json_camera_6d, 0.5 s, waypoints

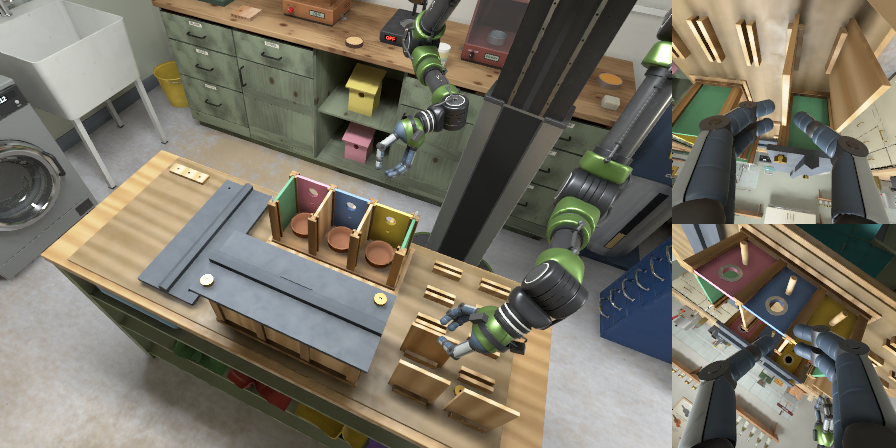R 136 -153 1024, -56 79 24, 79 42 45, 22, tips 0 -20 145, 12 19 147, -12 19 146. L 233 226 778, -44 29 85, -46 73 -49, 21, tips 0 20 146, 12 -18 146, -12 -19 146. Base. Camera 936, 4 -62 -78
{"right": {"position": [0.136, -0.153, 1.024], "rotation": [-0.253, -0.442, 0.861, 0.790, 0.419, 0.447], "gripper": 0.022, "thumb": [0.000, -0.020, 0.145], "index": [0.012, 0.019, 0.147], "middle": [-0.012, 0.019, 0.146]}, "left": {"position": [0.233, 0.226, 0.778], "rotation": [0.767, 0.613, 0.190, -0.465, 0.734, -0.495], "gripper": 0.021, "thumb": [0.000, 0.020, 0.146], "index": [0.012, -0.018, 0.146], "middle": [-0.012, -0.019, 0.146]}, "base": [0.000, 0.000, 0.000]}

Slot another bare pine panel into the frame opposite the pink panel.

{"right": {"position": [0.135, -0.153, 1.024], "rotation": [-0.252, -0.442, 0.861, 0.791, 0.418, 0.446], "gripper": 0.021, "thumb": [0.000, -0.020, 0.145], "index": [0.012, 0.018, 0.146], "middle": [-0.012, 0.019, 0.146]}, "left": {"position": [0.231, 0.248, 0.810], "rotation": [0.767, 0.613, 0.190, -0.465, 0.734, -0.495], "gripper": 0.016, "thumb": [0.000, 0.015, 0.144], "index": [0.012, -0.015, 0.146], "middle": [-0.012, -0.016, 0.146]}, "base": [0.000, 0.000, 0.000]}
